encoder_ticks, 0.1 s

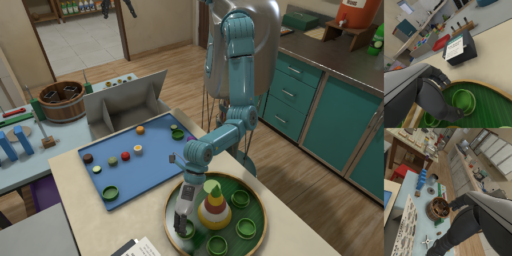R joints 106 2 -66 80 60 -106 69, 504 35 478, 0 0 -100, 100 0 0, 96, tips 15 -12 123, 21 106 124, 4 106 125. L joints -2 29 53 86 8 -71 24, 253 721 76, 0 1 -100, -30 -96 -1, 63, tips 15 -8 124, 22 -86 125, 3 -85 125. Torso joints 375. Base. Camera 240 1146 813, -2 -76 -65, -100 3 0
3259,2069,1297,2962,2734,839,2830,96,15,-12,123,21,106,124,4,106,125,2022,2382,2652,3029,2143,1244,2326,63,15,-8,124,22,-86,125,3,-85,125,375,0,0,2048

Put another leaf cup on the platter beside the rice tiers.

3259,2069,1297,2962,2734,839,2830,96,15,-12,123,21,106,124,4,106,125,2016,2381,2653,3044,2150,1235,2321,63,16,-7,124,21,-86,125,4,-85,125,375,0,0,2048
